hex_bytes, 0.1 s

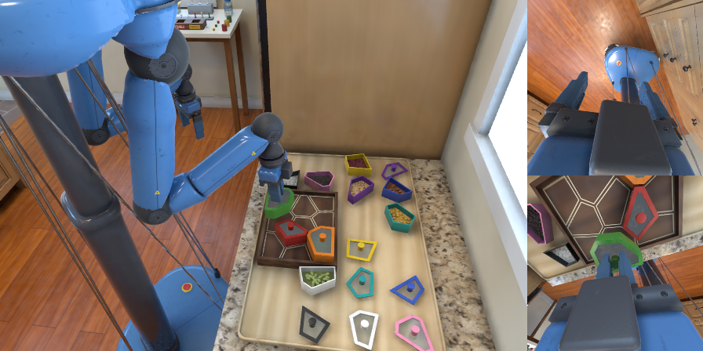R -3 751 755, 7 100 3, -32 5 -95, 16. L -297 795 1147, 0 100 0, 61 0 -79, 94. Base. Camera 882, -4 67 74, 100 5 0

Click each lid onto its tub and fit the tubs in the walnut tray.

7FC80381C7F67F4802FF3800800800800800800000800800800
